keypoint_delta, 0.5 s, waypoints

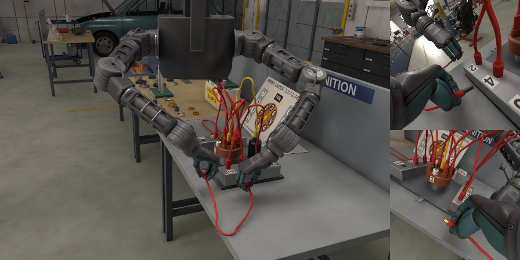R 42 631 1070, -7 99 15, 92 0 40, 10, tips 15 37 124, 20 62 126, 4 62 126, -12 57 122. L 201 645 1029, -1 99 14, 99 -1 15, 9, tips 16 -34 123, 22 -58 125, 5 -58 125, -13 -56 122. Base. Camera 1500, 1 39 92, 100 -2 0

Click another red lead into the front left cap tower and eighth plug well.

R550501510505499499486500494t502521492i500485495m500492497r500499500 L553501524486500500505500499t502482493i499510496m500505498r500501499 B500498448
